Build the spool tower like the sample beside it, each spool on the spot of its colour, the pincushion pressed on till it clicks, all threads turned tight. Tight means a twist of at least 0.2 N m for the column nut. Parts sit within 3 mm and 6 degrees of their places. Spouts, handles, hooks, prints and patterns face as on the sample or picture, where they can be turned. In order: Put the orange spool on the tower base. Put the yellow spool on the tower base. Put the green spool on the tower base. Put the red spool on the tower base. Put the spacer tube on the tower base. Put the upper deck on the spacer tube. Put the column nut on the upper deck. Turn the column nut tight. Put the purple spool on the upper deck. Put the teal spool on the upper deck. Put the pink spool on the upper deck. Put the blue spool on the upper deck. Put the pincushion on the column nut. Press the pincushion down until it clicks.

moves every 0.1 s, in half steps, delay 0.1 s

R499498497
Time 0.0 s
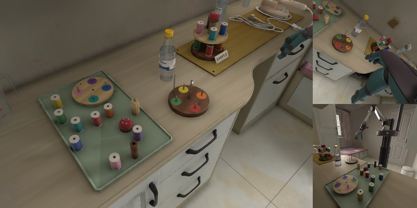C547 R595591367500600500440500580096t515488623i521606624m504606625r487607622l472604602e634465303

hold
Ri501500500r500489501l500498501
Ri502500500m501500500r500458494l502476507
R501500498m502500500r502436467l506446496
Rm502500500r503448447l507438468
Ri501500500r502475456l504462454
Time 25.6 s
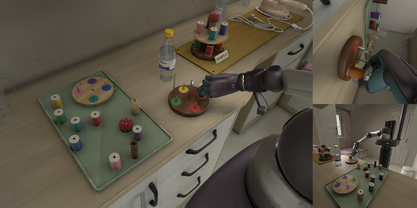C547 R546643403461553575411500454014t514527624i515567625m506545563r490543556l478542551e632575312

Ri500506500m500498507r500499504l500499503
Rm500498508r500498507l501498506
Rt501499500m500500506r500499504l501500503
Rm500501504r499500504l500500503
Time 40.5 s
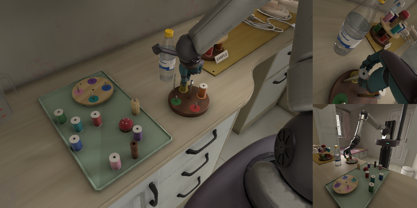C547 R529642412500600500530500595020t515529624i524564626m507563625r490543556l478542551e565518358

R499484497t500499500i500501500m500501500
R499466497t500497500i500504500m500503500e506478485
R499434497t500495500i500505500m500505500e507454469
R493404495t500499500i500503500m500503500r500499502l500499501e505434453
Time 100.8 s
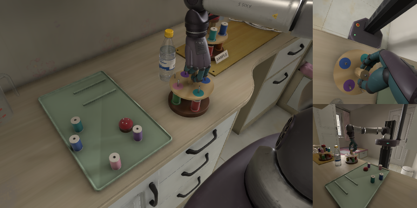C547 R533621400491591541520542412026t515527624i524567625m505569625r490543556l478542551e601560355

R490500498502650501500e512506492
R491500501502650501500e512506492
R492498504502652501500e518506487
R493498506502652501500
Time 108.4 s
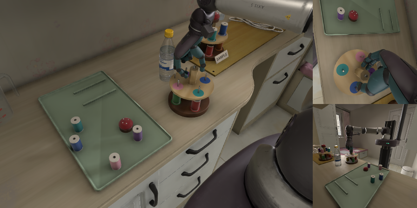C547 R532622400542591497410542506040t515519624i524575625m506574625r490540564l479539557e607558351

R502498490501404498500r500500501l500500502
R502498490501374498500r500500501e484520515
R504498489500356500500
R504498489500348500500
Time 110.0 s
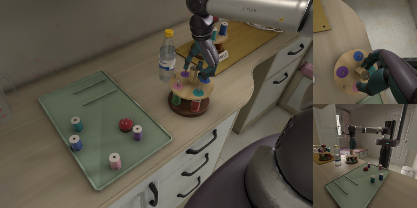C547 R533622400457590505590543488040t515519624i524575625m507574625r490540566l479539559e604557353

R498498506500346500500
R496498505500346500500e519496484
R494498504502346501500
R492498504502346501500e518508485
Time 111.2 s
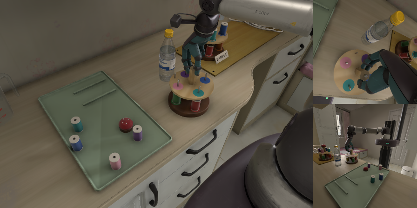C547 R532622400516590460467543584029t515526624i523569625m507570625r490540564l478539558e609558348

R507498498500598500500t500508499r500500497l501501497e497490501
R508500496500626500500t501507499
R508500495500642500500t502508498m499493498r500500497l500500498
R509500493500650500500t502508498m499494498r500500497l500500498e482488513
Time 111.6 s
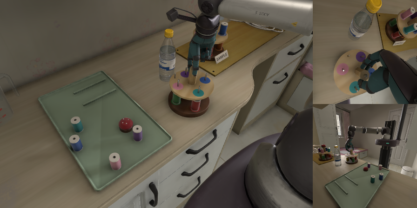C547 R533622400493590458513543589027t514526624i524568625m507569626r490540561l479540555e609557348

R507500492498652499500t502509498m499493498l500500498e482492515
R506500489498654499500t502510498i499496499r500501497l500501498e481502516
R504500489498654499500t502511497i499495499m500492498l500501498e475504521
R502500488498654499500e475510521
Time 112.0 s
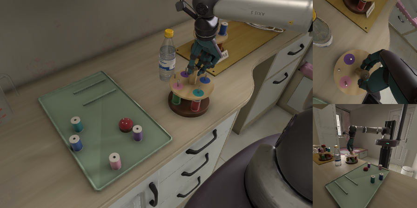C547 R533622400464590477575543550027t515527624i524568625m506569625r491541558l479540553e607555350

R500500487498654499500r499501499l500501499e475514521
R499500487500654500500e479518518
R496498488500654500500e484520513
R495498490500654500500r500501499e488520510
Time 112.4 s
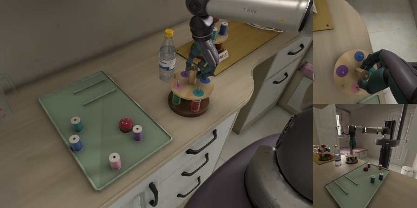C547 R533622400459591512587542476026t515527624i524567625m506569626r490542557l478541551e604557353

R493498491499654502500e485520512
R492500493499654502500e491518507
R491500495499654502500e497518503
R491500497502654501500e504518501
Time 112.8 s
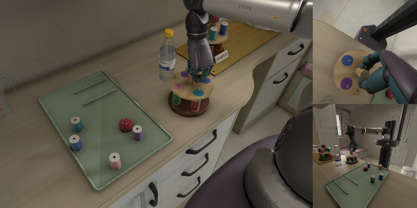C547 R533622400482591538539542418026t515527624i524568625m506569626r490542556l478541551e602560355

R490500498502654501500e505516498
R490500498502654501500e511510493
R491500501502654501500e514504490
R492498504502654501500e518500487
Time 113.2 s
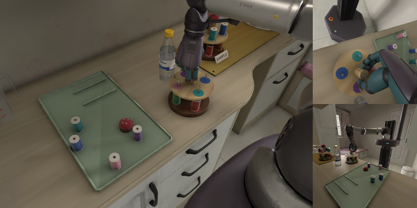C547 R532622400517591539465542417026t515527624i524567625m506569626r490542556l478541551e602562355

R494498504502654501500
R495498507502650501500t502509498i499497499m500495498
R498498506500634500500t501503500i500499500m500498500e518486485
R499500504500610500500t500499500i500501500m500501500
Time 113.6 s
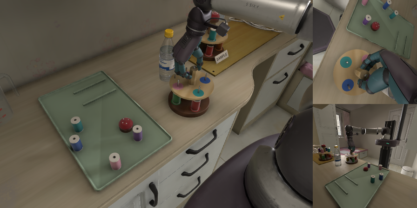C547 R532622400540591513414542471027t515527624i524568625m506569626r490542556l478541551e604561353

R499500502500572500500t500497500i500503500m500503500
R500500500503538499500t500495500i500505500m500505500
Rt500494500i500506500m500505500r500500503l500499502
Rt500496500i500504500r500499504l500498505
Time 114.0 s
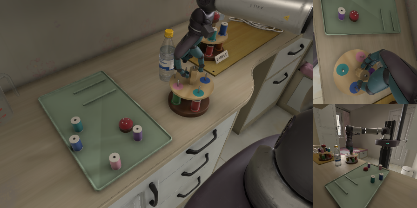C547 R532622400542591496410542507035t515523624i524572625m506573626r490542556l478541551e606559351

R501498498500502500500r500498507l500499504
Rr500500504
Rr500500504l501500502
R500498496500484500500r500500502
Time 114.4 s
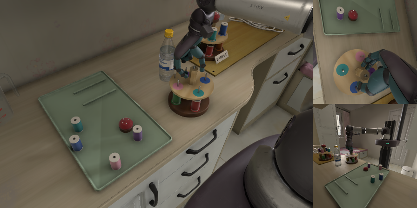C547 R532622400542590496410543508040t515520624i524574625m506575626r490541562l478540556e606559351

R498498493500456500500r500500502l500500502
R499498491500420500500r500500502l500500502e490518509
R502498490500386500500e486520514
R504498489500362500500r500499501e484518513
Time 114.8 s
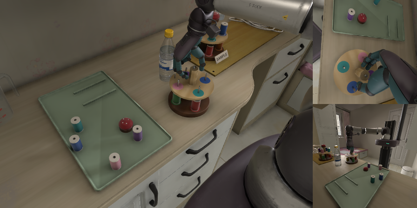C547 R532622400542590507411543484040t515520624i524574625m506575626r490541565l478540558e606560352

R504498489500350500500l500500501e482510515
R506496489500346500500e484504513
R509496493500344500500e485500512
R510498495500344500500l501499501
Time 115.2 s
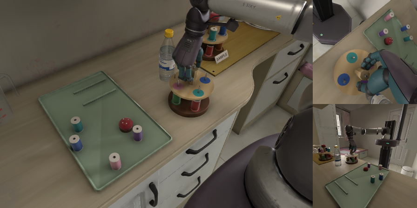C547 R533622400524590536450543425040t515520624i524574625m506575626r490540566l478540559e603562354

R510498497500344500500
R509500499498344499500e494486504
R509498499498344499500e497486501
R508498503498344499500e503484497
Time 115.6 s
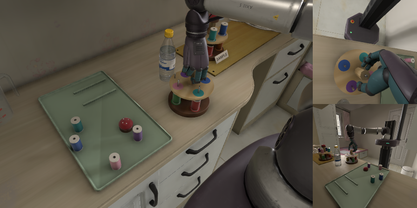C547 R533622400488590541525543413040t515520624i524574625m506575626r490540566l479539560e602561354

R507498505500344500500e509484493
R507498505500344500500e512480490
R504500506500344500500e518482485
R502500507500342500500
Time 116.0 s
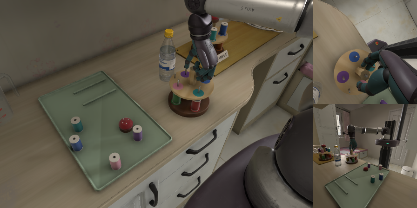C547 R533622400461590518582543463040t515520624i524574625m506575626r490540566l479539560e603558353

R499498508500344500500e516488487
R497498508501344498500e521490482
R496498505503344499500e519494484
R494500504502344501500
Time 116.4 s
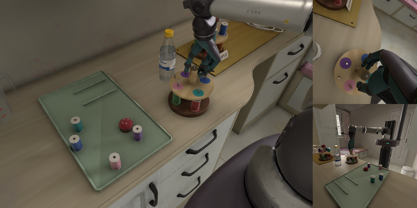C547 R533622400461590481582543538040t515520624i524574625m506575626r490540566l479539560e606556351

R493498502500342500500e518506485
R491498501500344500500
R490498498502344501500e512520492
R492498499502354501500t500511500i500489500m500488499e506518496
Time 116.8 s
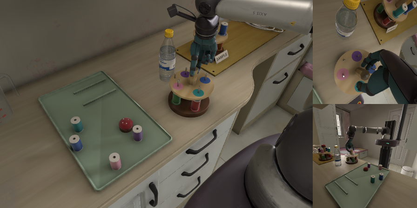C547 R532622400489590458523543587040t515520624i524574625m506575626r490540566l479539560e608556349

R492498497502372501500e503520499
R494498498502408501500t500507500i500492500m500493499
Rt500500499i499503500m500500499l500500499
R500498496500496500500t501506498i499501499m500499498r500500497l500500498
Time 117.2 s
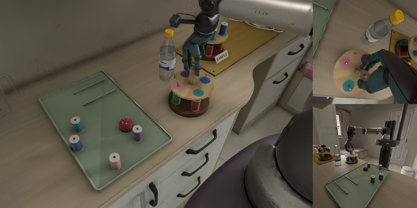C547 R532622400517590461464543583028t515525625i524567626m506568626r490540566l479539560e609559349

R503498497500540500500t501507498l501500497
R505498498500580500500t501512498i499494499m500494499r500500497e503488497
R507498498500614500500m500492499r500500497l501500497
R508498496500636500500t502511497i499494499m500492498r500500497e494488504
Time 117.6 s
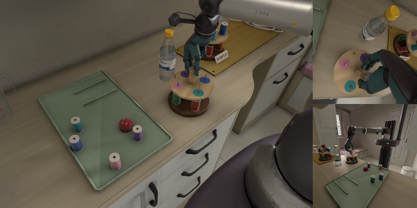C547 R533622400508590458483543589027t514527624i524568625m506569625r490540563l479539557e609558348

R508500495500648500500r500500497l500500497
R509500493500652500500t502512497r500500497
R508500490498652499500l500500498e482494515
R506498489498654499500e481502516
